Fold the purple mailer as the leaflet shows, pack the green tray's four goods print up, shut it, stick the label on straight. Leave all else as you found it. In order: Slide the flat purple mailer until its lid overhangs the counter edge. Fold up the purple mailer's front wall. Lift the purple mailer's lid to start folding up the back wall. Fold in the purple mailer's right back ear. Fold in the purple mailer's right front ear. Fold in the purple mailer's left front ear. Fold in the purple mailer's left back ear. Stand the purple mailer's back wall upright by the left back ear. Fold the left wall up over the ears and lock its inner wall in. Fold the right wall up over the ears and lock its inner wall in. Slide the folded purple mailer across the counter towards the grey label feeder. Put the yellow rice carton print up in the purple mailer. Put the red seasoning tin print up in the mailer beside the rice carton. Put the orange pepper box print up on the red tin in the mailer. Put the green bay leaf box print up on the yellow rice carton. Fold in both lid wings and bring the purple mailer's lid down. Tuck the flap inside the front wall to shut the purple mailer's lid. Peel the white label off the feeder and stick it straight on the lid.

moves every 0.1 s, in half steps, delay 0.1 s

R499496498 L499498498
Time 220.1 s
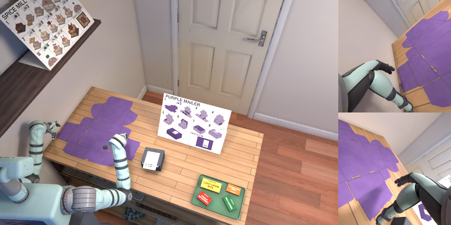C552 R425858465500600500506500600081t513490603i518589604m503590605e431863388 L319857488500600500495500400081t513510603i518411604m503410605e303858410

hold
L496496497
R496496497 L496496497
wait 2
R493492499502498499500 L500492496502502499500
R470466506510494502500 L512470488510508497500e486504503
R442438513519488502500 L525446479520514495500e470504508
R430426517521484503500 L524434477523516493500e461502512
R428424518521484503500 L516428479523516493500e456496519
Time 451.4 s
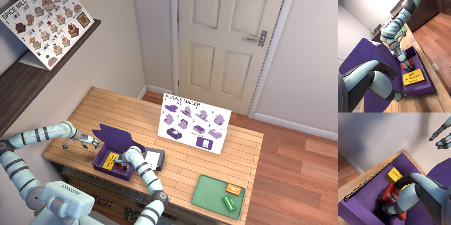C552 R420885443500600500407500536046t513510605i517568606m503569605e480846375 L382846454500600500400500492040t512487604i518435605m504434605e296790418

R501508497
hold
hold
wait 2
R503496496
R504496496
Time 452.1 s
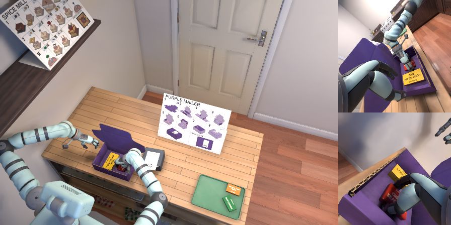C552 R420889443500600500407500536046t513510605i517568606m503569605e480848374 L382846454500600500400500492040t512487604i518435605m504434605e296790418

hold
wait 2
Rt500506500i500496500m500498500
Rt499500500i500499500m500499500
Rt500499500i500501500m500501500
Rt500499500i500502500m500502500
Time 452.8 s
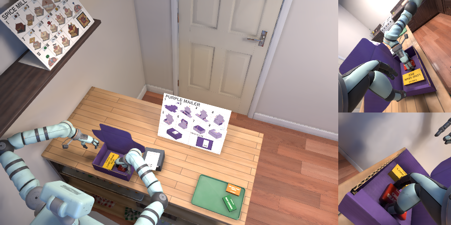C552 R421889443500600500407500536047t513509605i517569606m503569605e480848374 L382846454500600500400500492040t512487604i518435605m504434605e296790418

Rt500498500i500503500m500503500
Rt500498500i500503500m500503500
Rt500492500i500508500m500508500
hold
Rm500505500
hold
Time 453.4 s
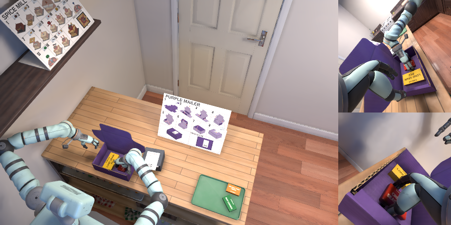C552 R421889443500600500407500536062t513502605i518577606m503577606e480848374 L382846454500600500400500492040t512487604i518435605m504434605e296790418

hold
hold
R501484497
R501462497
R501438497
R501418497500498500500
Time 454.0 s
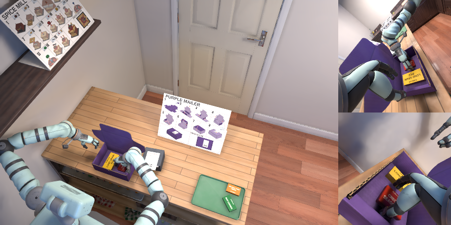C552 R421883443500600500407500536066t513500605i518578606m503579605e481847374 L382846454500600500400500492040t512487604i518435605m504434605e296790418

R510412493500502500500
R530418483502508499500
R559440471502518499500
R592470457501528497500
R612490447503532496500
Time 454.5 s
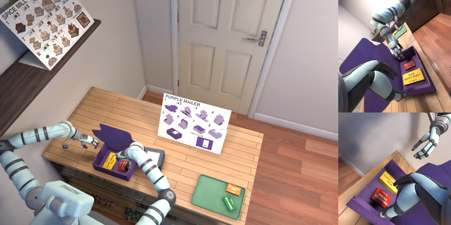C552 R430864439501600501411500545066t513500605i518578606m503579605e491836373 L382846454500600500400500492040t512487604i518435605m504434605e297790418

R617496444503534496500e583506415
R616498445501534497500
R614498446501534497500
R614498446503534496500
R615498448503534496500
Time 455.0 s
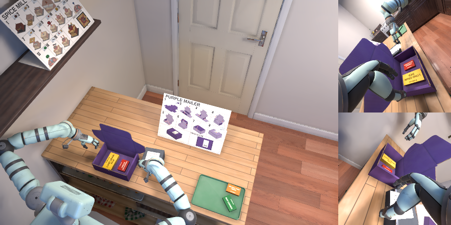C552 R462863424505600504430500571066t513500605i518578606m503579605e513835349 L382846454500600500400500492040t512487604i518435605m504434605e296789418

R617498451503536496500
R618500455502536495500
R618502459500534496500e520486423
R617504467500532496500
R618506473502532495500
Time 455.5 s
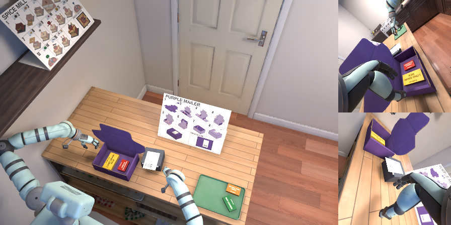C552 R492863413509600504455500589066t513500605i518578606m503579605e524831323 L382846454500600500400500492040t512487604i518435605m504434605e296789418

R617506480502534495500
R617508485500534496500
R618510491499532494500
R618512495499530494500
R618512495500532496500
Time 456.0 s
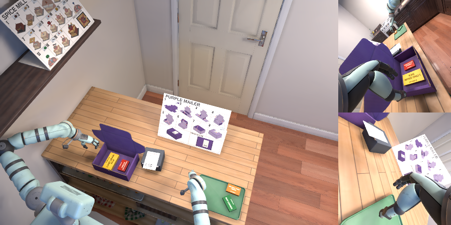C552 R529866408514599501488501599066t513500605i518578606m503579605e525828312 L382846454500600500400500492040t512487604i518435605m504434605e297790418

R616512496501532493500
R617514498501530493500
R617514498499530494500
R617512498501532493500
R615512499501532493500
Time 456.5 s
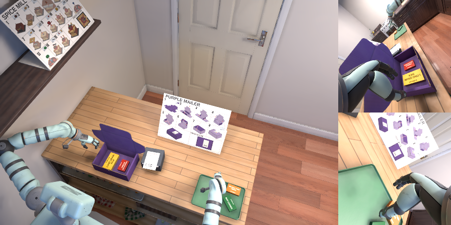C552 R559870407517599496514501599066t513500605i517578606m503579605e525830317 L382846454500600500400500492040t512487604i518435605m504434605e297790418

R615512499501532493500
R589508499499524494500
R538502501500512496500
hold
hold
